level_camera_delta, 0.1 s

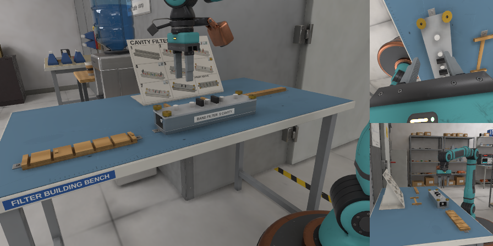R -7 126 732, 0 100 0, -48 0 88, 56. Camera 295, -1 36 93, 100 4 0

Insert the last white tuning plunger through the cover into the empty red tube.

R519468493500500500503
